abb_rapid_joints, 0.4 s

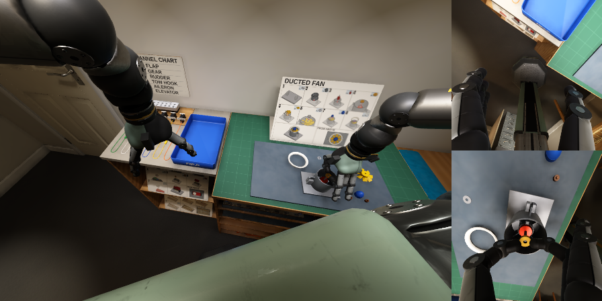R joints 14 117 -39 132 -55 5 -49, 290 -478 941, 0 0 -100, -99 17 0, 12, tips 0 -18 129, 23 87 141, 0 12 131, -23 83 143. L joints 132 24 -105 122 -71 33 -82, 405 67 1121, 0 0 -100, 0 -100 0, 126, tips 0 76 145, 23 -74 147, 0 -74 147, -23 -74 147. Torso joints 750. Base. Camera 125 -23 1470, 59 -17 -79, -28 -96 0
T_ROB_R: MoveAbsJ [13.6,116.9,-38.6,132.2,-55.4,4.9,-48.6], vmax, fine, tool0;
T_ROB_R: g_MoveTo 12.1;
T_ROB_R: Set_thumb [0.0,-17.9,129.2];
T_ROB_R: Set_index [23.0,87.0,141.4];
T_ROB_R: Set_middle [0.0,11.9,131.0];
T_ROB_R: Set_ring [-23.0,83.5,143.0];
T_ROB_L: MoveAbsJ [131.5,23.8,-105.5,121.5,-71.4,33.2,-82.0], vmax, fine, tool0;
T_ROB_L: g_MoveTo 126.1;
T_ROB_L: Set_thumb [0.0,75.7,144.9];
T_ROB_L: Set_index [23.0,-74.0,146.6];
T_ROB_L: Set_middle [0.0,-74.0,146.6];
T_ROB_L: Set_ring [-23.0,-74.0,146.6];
Set_torso [750.4];
Set_base [0.0,0.0,0.0];

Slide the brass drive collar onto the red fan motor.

T_ROB_R: MoveAbsJ [12.9,116.0,-38.9,131.8,-55.1,3.8,-48.9], vmax, fine, tool0;
T_ROB_R: g_MoveTo 0.0;
T_ROB_R: Set_thumb [0.0,-12.1,126.4];
T_ROB_R: Set_index [23.0,89.1,139.9];
T_ROB_R: Set_middle [0.0,3.0,126.0];
T_ROB_R: Set_ring [-23.0,83.1,143.2];
Set_base [0.0,-0.1,0.0];
